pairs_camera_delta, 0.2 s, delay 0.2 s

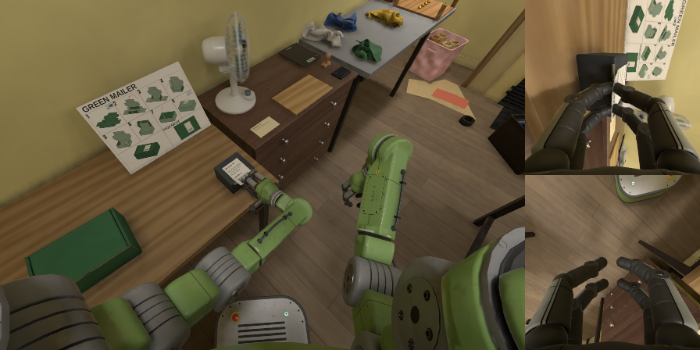R 306 81 767, 0 55 84, -99 -10 6, 12, tips 19 -15 146, 18 14 146, -18 14 147, -18 -14 146. L -55 17 866, -65 -39 66, -23 -72 -65, 0, tips 18 7 145, 18 -3 146, -18 -5 145, -18 5 146. Base. Camera 817, 0 -55 -84

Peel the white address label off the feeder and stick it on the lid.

R: position x=+0 y=+0 z=+0 grip=+1 thumb thumb_x=+0 thumb_y=+0 thumb_z=+0 index index_x=+0 index_y=+0 index_z=+0 middle middle_x=+0 middle_y=+0 middle_z=+0 ring ring_x=+0 ring_y=+0 ring_z=+0 | L: position x=+10 y=-5 z=-27 rotation rx=-0.2 ry=-0.1 rz=+0.0 grip=+1 thumb thumb_x=+0 thumb_y=-23 thumb_z=-14 index index_x=+0 index_y=+35 index_z=-25 middle middle_x=+0 middle_y=+33 middle_z=-23 ring ring_x=+0 ring_y=-37 ring_z=-26 | base forward=+0 left=+0 turn_left=+0.0
